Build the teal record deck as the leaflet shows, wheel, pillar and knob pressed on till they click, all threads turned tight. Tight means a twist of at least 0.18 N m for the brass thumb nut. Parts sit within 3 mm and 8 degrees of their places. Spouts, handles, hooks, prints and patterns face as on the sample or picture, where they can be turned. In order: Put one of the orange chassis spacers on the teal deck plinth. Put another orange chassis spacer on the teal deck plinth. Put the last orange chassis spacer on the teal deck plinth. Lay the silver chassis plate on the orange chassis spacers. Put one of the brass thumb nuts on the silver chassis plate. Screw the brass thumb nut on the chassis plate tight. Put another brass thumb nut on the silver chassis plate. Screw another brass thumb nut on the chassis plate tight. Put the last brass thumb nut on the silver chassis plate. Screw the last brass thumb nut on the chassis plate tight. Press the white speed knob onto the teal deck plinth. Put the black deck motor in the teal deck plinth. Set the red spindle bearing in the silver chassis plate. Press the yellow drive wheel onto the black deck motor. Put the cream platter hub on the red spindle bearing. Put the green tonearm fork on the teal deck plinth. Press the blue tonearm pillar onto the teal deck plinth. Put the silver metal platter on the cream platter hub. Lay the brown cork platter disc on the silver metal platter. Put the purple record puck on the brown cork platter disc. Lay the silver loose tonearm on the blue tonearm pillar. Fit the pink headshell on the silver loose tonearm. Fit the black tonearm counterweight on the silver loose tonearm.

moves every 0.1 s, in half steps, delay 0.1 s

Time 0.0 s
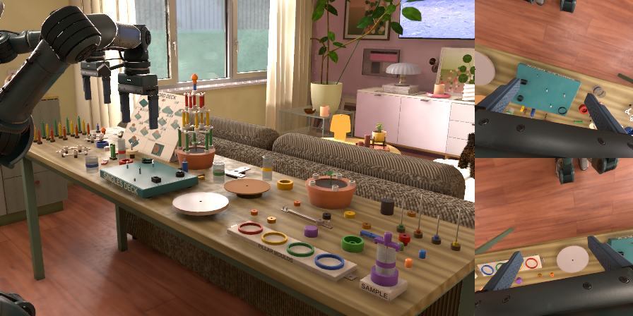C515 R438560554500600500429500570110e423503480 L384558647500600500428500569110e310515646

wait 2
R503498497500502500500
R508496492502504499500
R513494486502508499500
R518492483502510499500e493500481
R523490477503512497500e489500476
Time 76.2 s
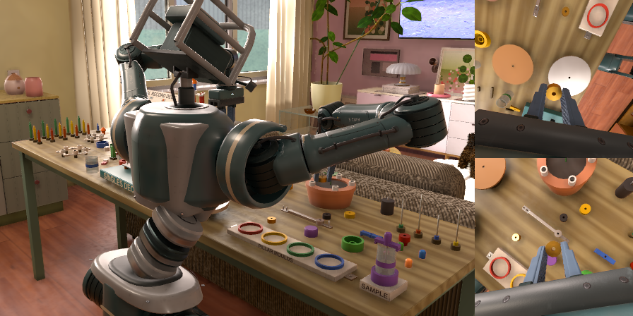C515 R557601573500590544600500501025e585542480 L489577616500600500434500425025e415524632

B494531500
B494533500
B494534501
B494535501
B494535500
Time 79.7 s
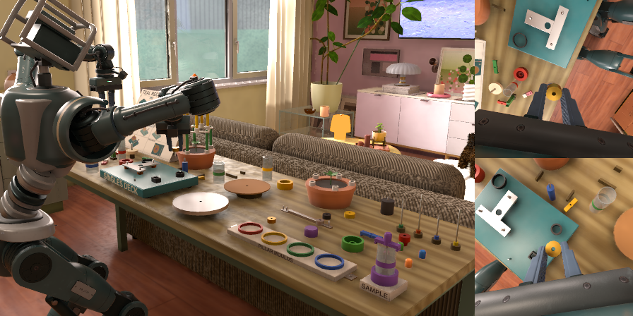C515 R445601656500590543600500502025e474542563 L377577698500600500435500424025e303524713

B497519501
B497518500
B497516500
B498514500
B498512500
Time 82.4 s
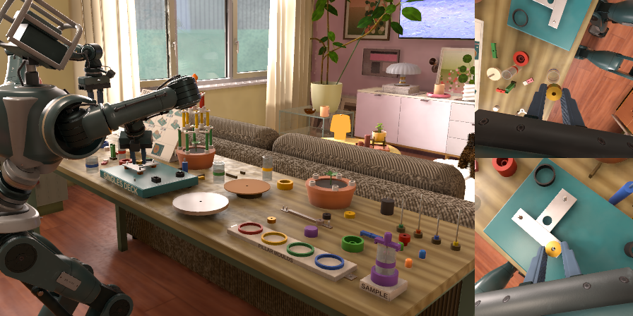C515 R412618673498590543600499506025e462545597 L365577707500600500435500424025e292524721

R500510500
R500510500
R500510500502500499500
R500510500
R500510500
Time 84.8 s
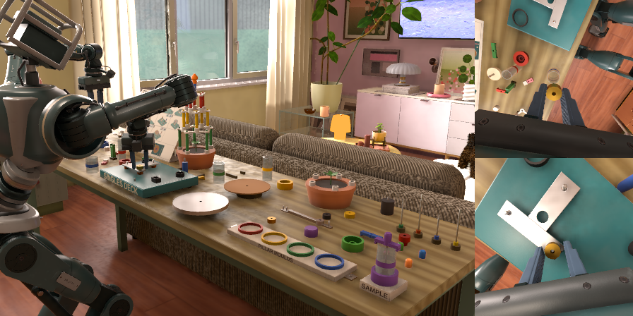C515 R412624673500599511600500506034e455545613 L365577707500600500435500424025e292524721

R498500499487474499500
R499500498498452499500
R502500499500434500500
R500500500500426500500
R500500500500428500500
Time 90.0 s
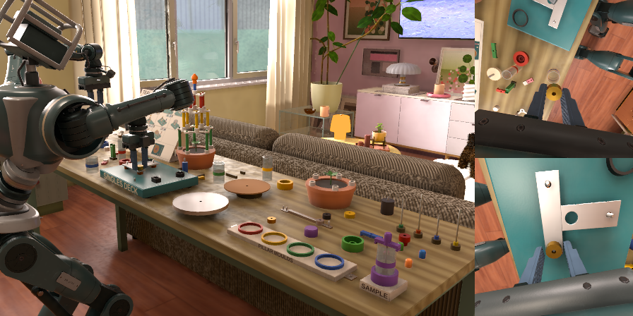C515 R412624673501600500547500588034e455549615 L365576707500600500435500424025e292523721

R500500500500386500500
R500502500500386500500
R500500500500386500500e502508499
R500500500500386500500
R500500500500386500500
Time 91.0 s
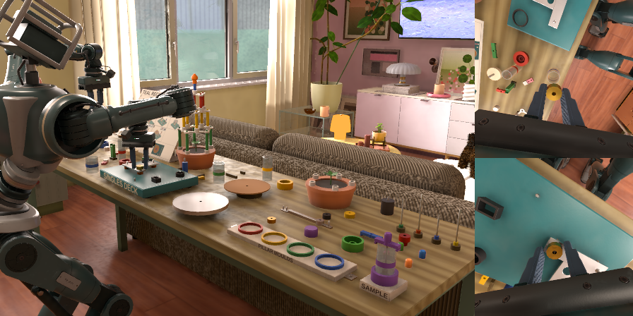C515 R412624673500600499401500488034e457555615 L365577707500600500435500424025e292523721

R500500500500434500500
R500500500500476500500
hold
hold
R500500500500516500488
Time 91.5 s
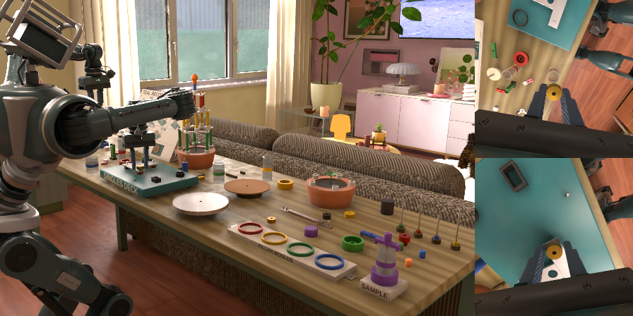C515 R412624673500600499409500459034e457556615 L365577707500600500435500424025e292523721

R499500502502534499500e498492501
R499500502502566499500
R501500502500598500500
R501500502500612500500
R501500502500614500500e498488501
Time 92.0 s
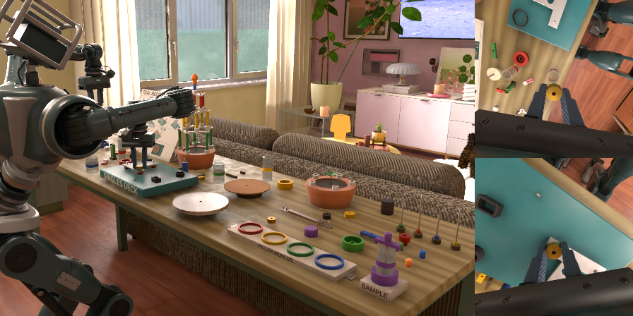C515 R411624673500600500404500528025e456555615 L365576707500600500435500424025e292524721

R501500502500614500500
R501500502500614500500
R502500501500614500500e496486501
R502500499500614500500
R502500501499614498500
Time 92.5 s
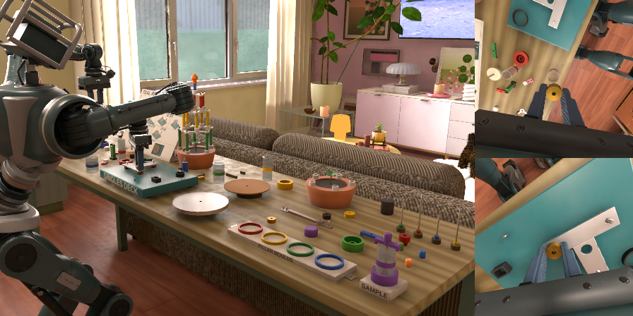C515 R411624673500600500480500598025e456551615 L365577707500600500435500424025e292523721

R502500501499614498500
R502500501502616499500
R502500499502616499500e496482499
R500500500500614500500
R500500500499614498500
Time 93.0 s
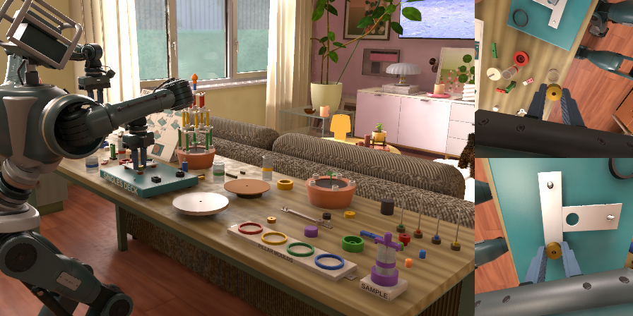C515 R411624673500600500578500563025e455548615 L365576707500600500435500424025e292523721

R500500500500614500500
R500500500500614500500e492482502
R500500500500614500500
R500500500500614500500
R500500500500614500500
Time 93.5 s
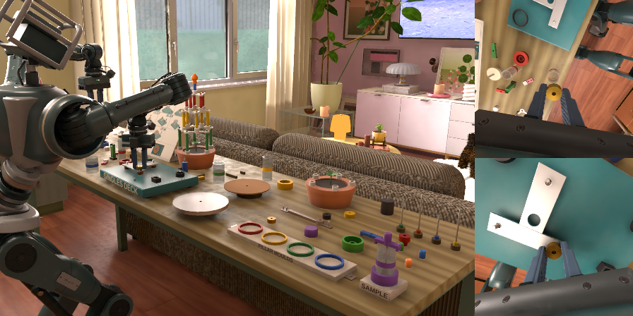C515 R411624673500600500592500460025e453544616 L365577707500600500435500424025e292524721

R500500500500614500500e489478505
R500500500500616500500
R500500500500616500500
R500500500500614500500
R500500500500614500500e485474504
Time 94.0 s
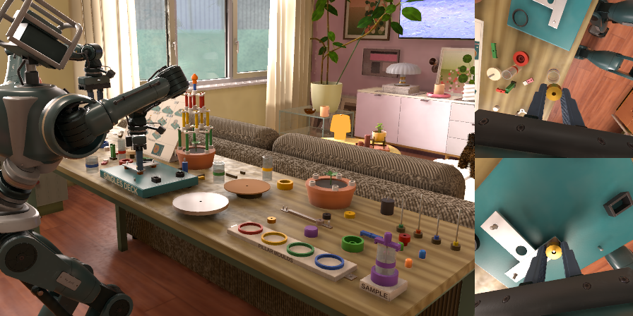C515 R411624673501600500506500400025e450538617 L365577707500600500435500424025e292523721

R500500500500614500500
R500500500498606501500
R500500500500566500500
R500500500500522500500
hold
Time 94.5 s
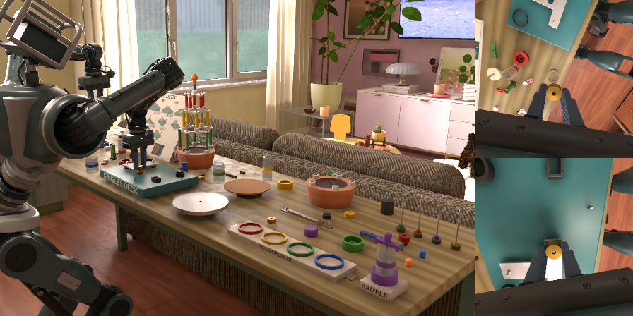C515 R411624673501600500438500422025e447533617 L365577707500600500435500424025e292523721

R500500500500500500500
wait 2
R500500500500486500509
R500500500500468500500
R500500500500434500500
R500500500500402500500
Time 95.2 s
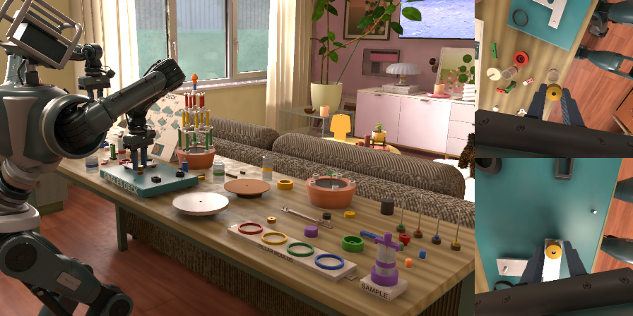C515 R411624673501600500462500408034e448535617 L365577707500600500435500424025e292523721

R500500500500388500500
R501500502500386500500
R500500500500386500500e508516498
R500500500500386500500
R500500500500386500500
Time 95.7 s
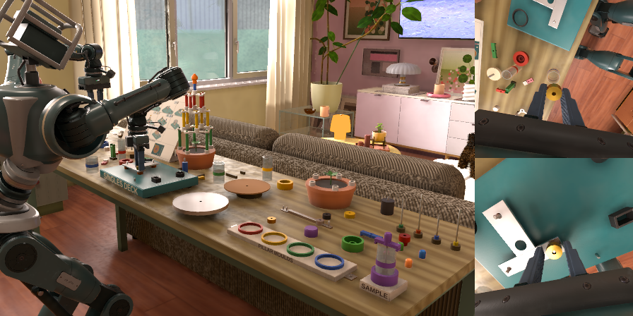C515 R411624673501600500563499423034e452541616 L365577707500600500435500424025e292523721

R500500500500386500500
R500500500500386500500
R500500500500386500500e507512496
R500500500500386500500
R500500500500386500500
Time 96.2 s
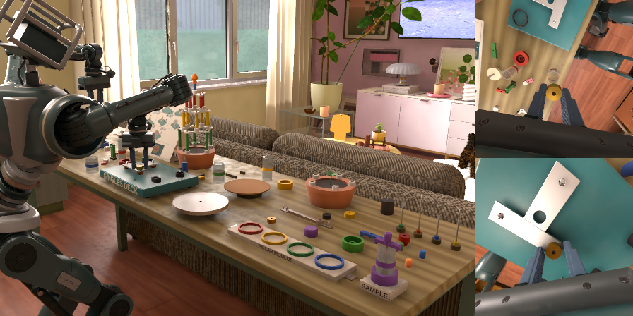C515 R411624673501600500598499521034e454546616 L365576707500600500435500424025e292523721

R500500500500386500500
R500500500501386502500e505512496
R500500500500386500500
R500500500500386500500
R500502500500386500500
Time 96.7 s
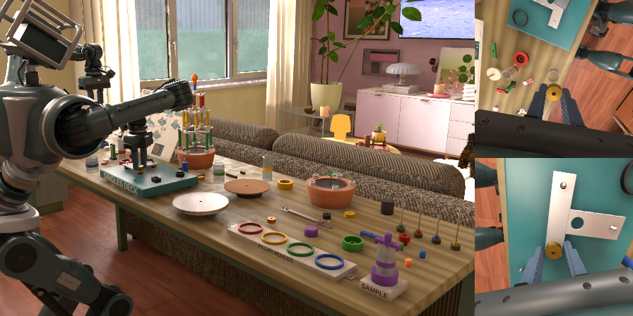C515 R411624673500600500527500596034e455550615 L365577707500600500435500424025e292524721

R502500499500386500500e502508499
R500500500500386500500
R500500500500386500500
R500500500500386500500
R500500500500386500500e502506499
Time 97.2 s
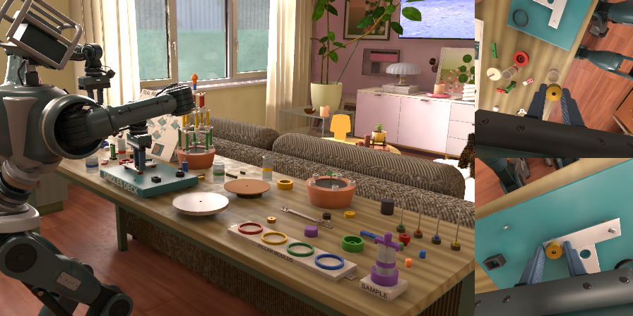C515 R412624673500600500427500568034e456554615 L365577707500600500435500424025e292524721

R500500500500386500500
R500500500500386500500
R500500500500386500500
R500500500500394500500
R500500500499434498500e499500502
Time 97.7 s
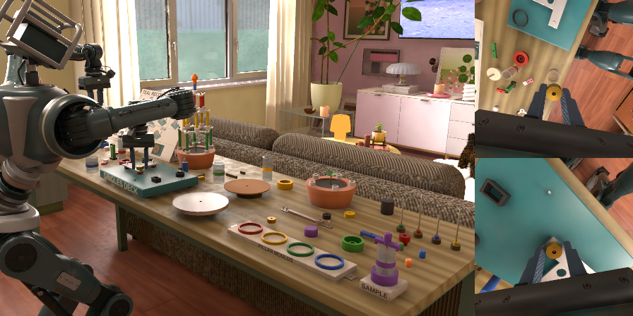C515 R412624673500600500405500469034e457556614 L365577707500600500435500424025e292523721

hold
R500500500500496500500
hold
hold
R498500501500514500489
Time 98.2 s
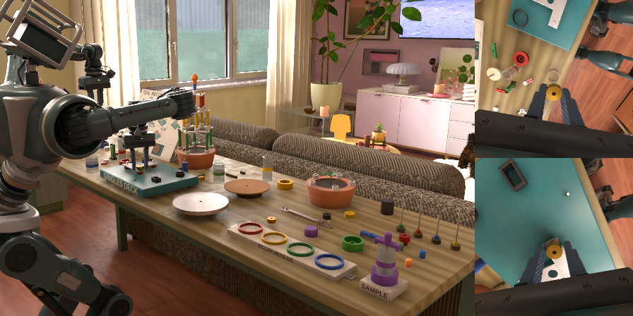C515 R412624673500600500409500459034e457556615 L365577707500600500435500424025e292523721

R498500501500534500500
R500500500500568500500
R500500500500598500500e498490501
R500500500500610500500
R500500500500614500500
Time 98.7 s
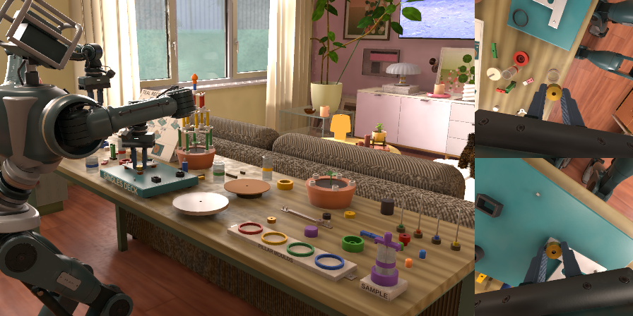C515 R411624673500600500404500528025e456554615 L365576707500600500435500424025e292523721

R500500500500614500500
R500500500500614500500e496486501
R500500500500614500500
R500500500500614500500
R500500500500614500500
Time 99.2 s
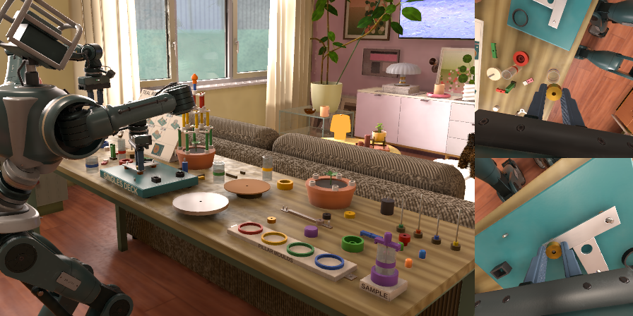C515 R412624673500600500480500598025e456552615 L365577707500600500435500424025e292524721

R500500500500614500500e495486504
R501500502500616500500
R501500502500616500500
R501500502500614500500
R501500502500614500500e494484502
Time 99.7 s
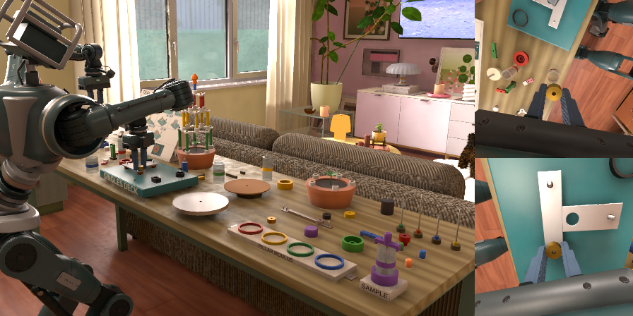C515 R411624673500600500578500563025e455549615 L365577707500600500435500424025e292523721

R501500502500614500500
R501500502500614500500
R501500502500614500500
R501500502500614500500e489478505
R501500502499616498500
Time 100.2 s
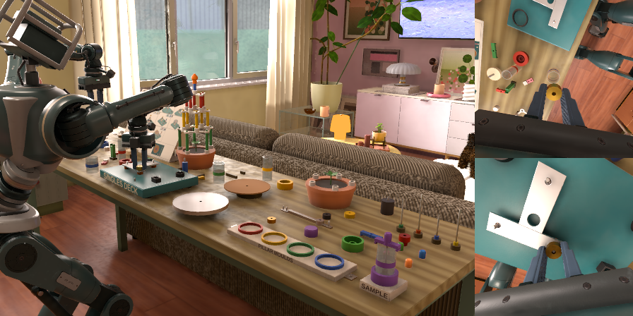C515 R411624673500600500592500460025e453544616 L365576707500600500435500424025e292523721

R501500502499616498500
R501500502500614500497
R501500502500614500500
R501500502499614498500
R501500502499614498500
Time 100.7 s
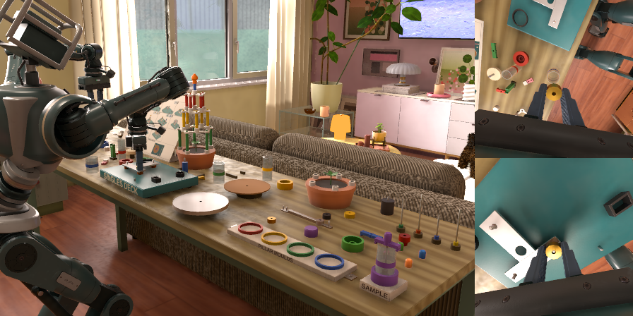C515 R411624673500600500506500400025e450539617 L365576707500600500435500424025e292523721

R501500502500614500500e485472504
R501500502500606500500
R501500502499566498500
R500500500500524500500
hold
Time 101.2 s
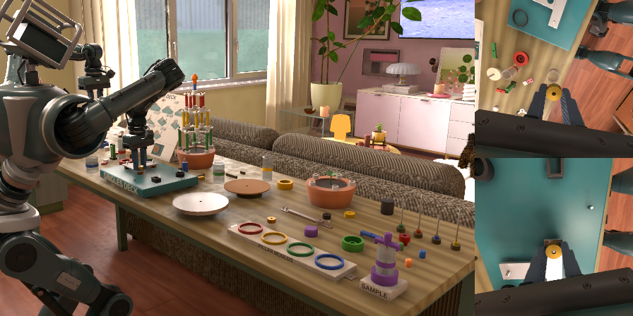C515 R411624673500600500438500422025e447534618 L365577707500600500435500424025e292523721

hold
R500500500500484500509
R501500502500466500500
R500500500502436499500
R500500500502408499500
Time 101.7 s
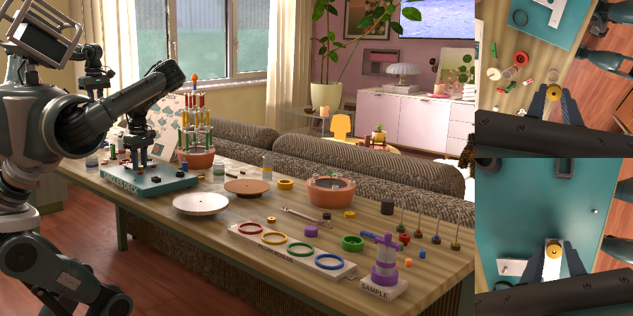C515 R411624673500600500461500408034e449536617 L365577707500600500435500424025e292523721

R500500500500396500500
R500500500500394500500
R500500500500394500500
R500500500500394500500
R500500500500394500500
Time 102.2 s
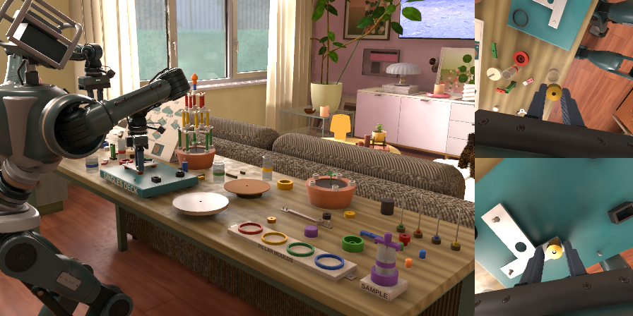C515 R411624673500600500557500418034e452542616 L365576707500600500435500424025e292523721

R500500500500394500500e504512499
R500500500500392500500
R500500500500392500500
R502500499500394500500
R500500500500394500500
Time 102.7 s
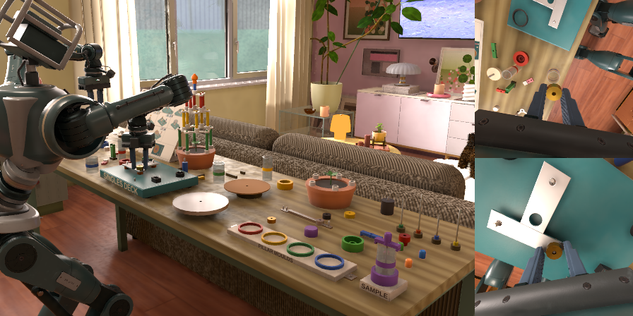C515 R412624673500600500600500506034e454547616 L365576707500600500435500424025e292524721

R500502500500394500500e504508499
R500500500500394500500
R500500500500392500500
R500500500501392502500
R500500500501394502500
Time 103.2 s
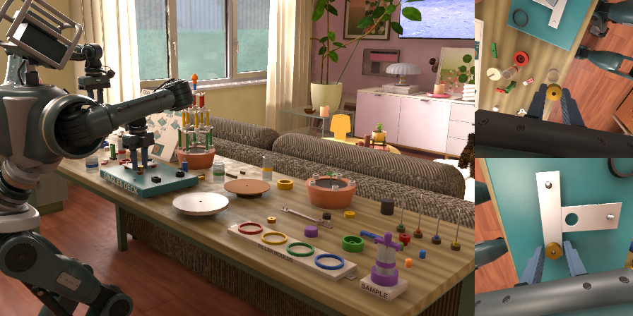C515 R412624673500600500547500588034e455550615 L365577707500600500435500424025e292523721

R500500500500394500500e502506499
R500500500500392500500
R500500500500392500500
R500500500500394500500
R500500500500394500500
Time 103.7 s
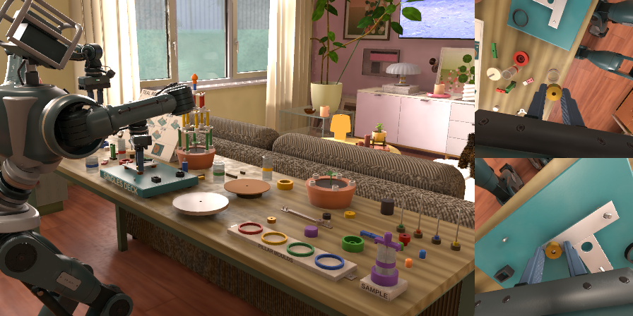C515 R412624673500600500449500586034e456553615 L365577707500600500435500424025e292523721

R500500500500394500500e500502500
R500500500500394500500
R500500500500392500500
R500500500500400500500
R500500500500438500500
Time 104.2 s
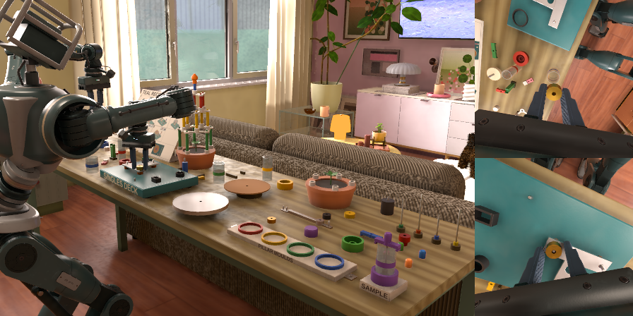C515 R412624673500600500400500504034e457555615 L365576707500600500435500424025e292523721

hold
hold
hold
R500500500500514500484
R500500500500532500500
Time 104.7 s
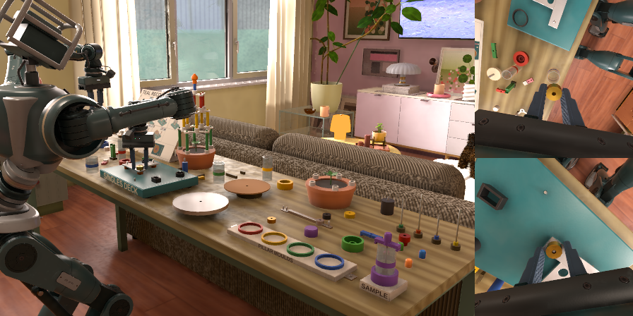C515 R412624673500600500400500499029e457555615 L365577707500600500435500424025e292523721

R500500500500566500500e498490501
R500500500500596500500
R500500500500610500500
R500500500500614500492
R500500500500612500500e496484501
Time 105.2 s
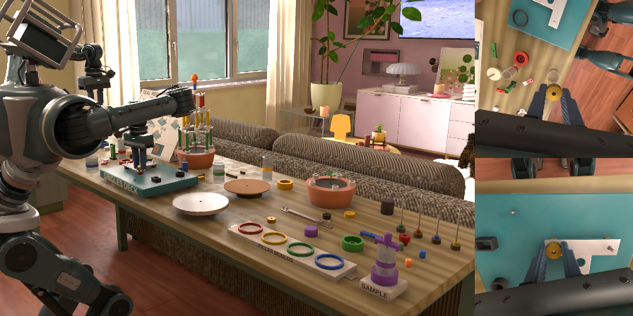C515 R412624673500600500434500575024e456554615 L365577707500600500435500424025e292523721

R500500500500612500500
R500500500500614500500
R500500500500614500500
R499500502500612500500
R499500502500612500500
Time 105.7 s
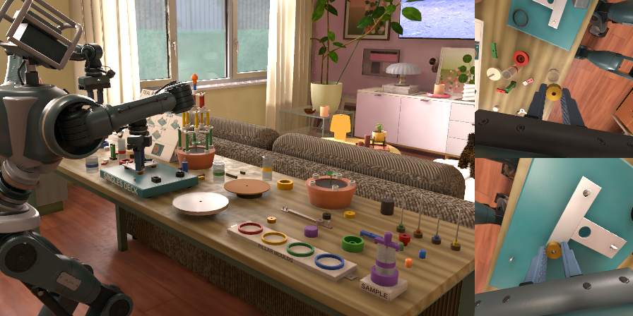C515 R412624673500600500535500594024e456551615 L365577707500600500435500424025e292523721

R499500502500614500500e493484504
R499500502500614500500
R501500502500612500500
R501500502500612500500
R501500502500614500500e493482504
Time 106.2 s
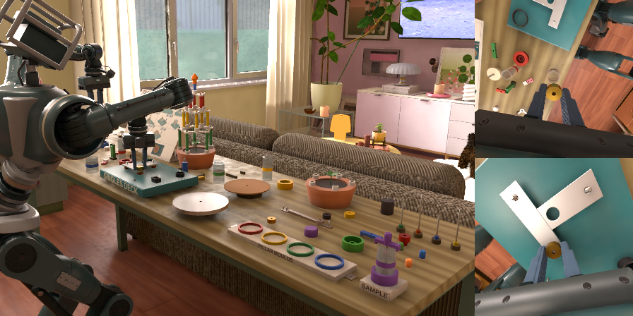C515 R411624673501600500599499513024e454547616 L365576707500600500435500424025e292524721

R501500502500614500500
R501500502500614500500
R501500502500614500500
R501500502500612500500e490480503
R501500502500608500500
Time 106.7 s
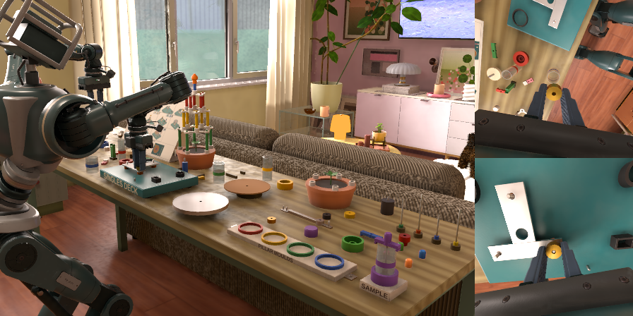C515 R411624673500600500558500419024e452542616 L365577707500600500435500424025e292523721

R501500502500588500500
R501500502500564500500
R501500502500546500500
R501500502499534498500
R501500502500526500500
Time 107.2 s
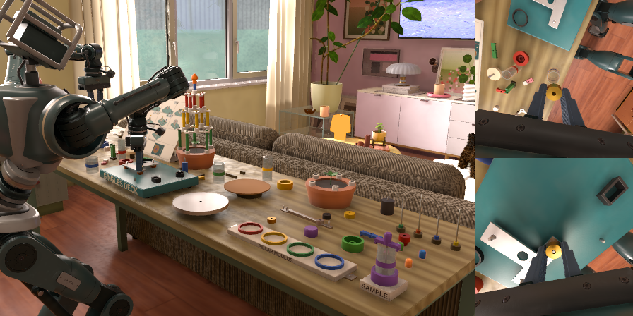C515 R411625673501600500504500400024e451539617 L365576707500600500435500424025e292523721

R501500502500518500500
R501500502502510499500
hold
R501500502500502500500
hold
R501500502500502500510
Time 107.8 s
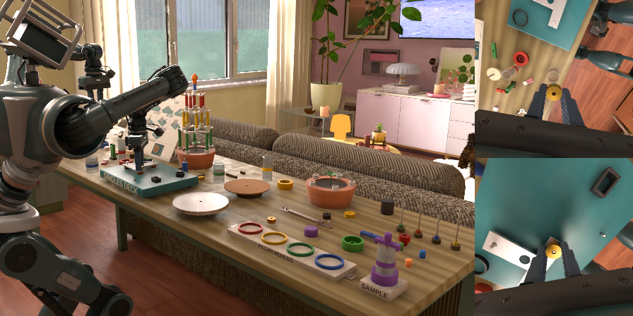C515 R411625673501600500496500400024e450539617 L365576707500600500435500424025e292523721

R501500502500502500509
R500500500500500500500
hold
R501496498
R509476494500494500500
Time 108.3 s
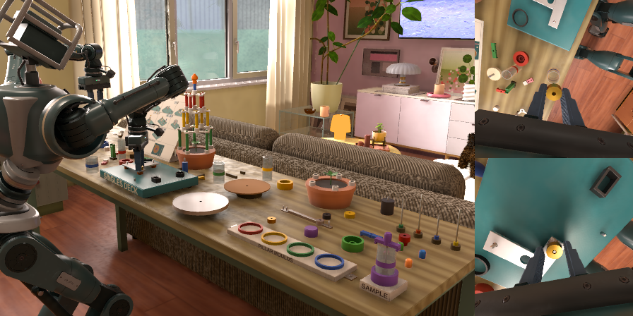C515 R411624673500600500495500400033e450539617 L365577707500600500435500424025e292523721

R521458484500484500500
R550466462500470500500
R579484439500454500500
R595498429500442500500e545512397
R599504423500432500500e539518390
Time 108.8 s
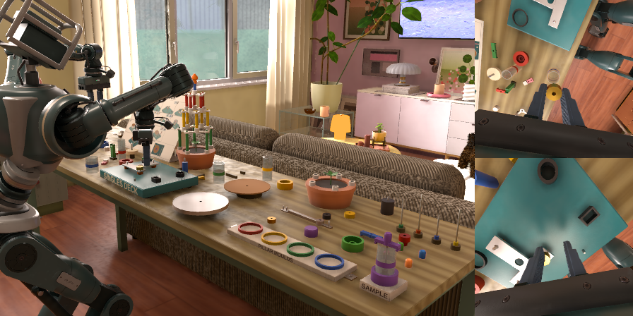C515 R425617663500600500523500403033e459538597 L365577707500600500435500424025e292524721

R599506423498426501500
R601508423498422499500
R601508423499416498500
R599508423500412500500
R599508423500410500500e494530408
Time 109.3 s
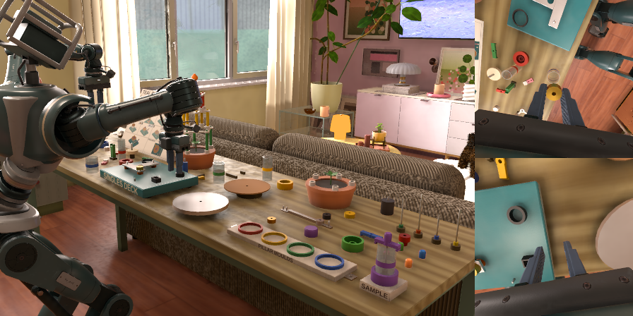C515 R453619641500600500583500444033e464547566 L365577707500600500435500424025e292523721

R600506425499410498500e490534416
R600504427499412498500e488542426
R598508426498412501500e488536439
R598508426500412500500e484522448
R600506425499412498500
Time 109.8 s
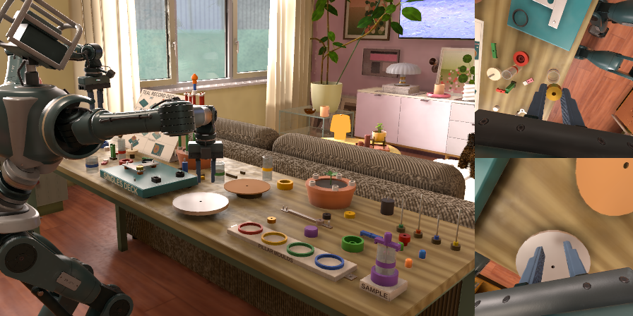C515 R480621620499600500597501524033e461556547 L365576707500600500435501424025e292523721

R600506425499414498500
R601506423500416500500
R601508423500420500500
R600508425499426498500
R595510429499434498500e506498513
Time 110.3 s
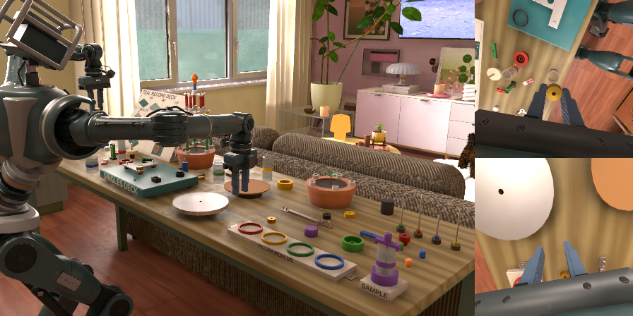C515 R508623598499600500552501585033e459560542 L365576707500600500435501424025e292524721

R588514437499444498500
R566524453499458498500
R540536473499472498500
R520526490499484498500
hold
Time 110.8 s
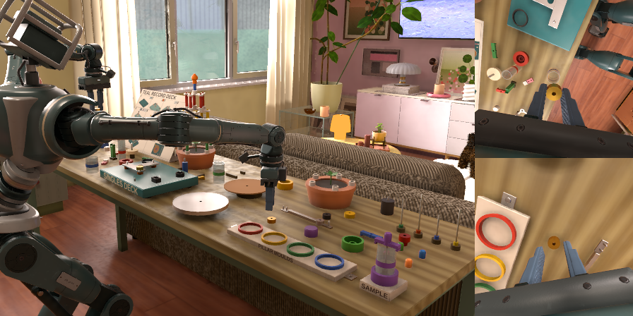C515 R526630584499600499514501599033e462562548 L365577707500600500435500424025e292524721

hold
hold
R500516500500500500513
R502530499
R502532499
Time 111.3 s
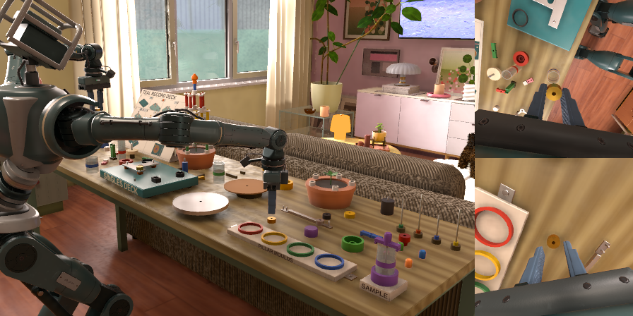C515 R526632584500600499513501599039e462563549 L365577707500600500435500424025e292524721

R500528500
R500522500
R500516500
R501508502
hold
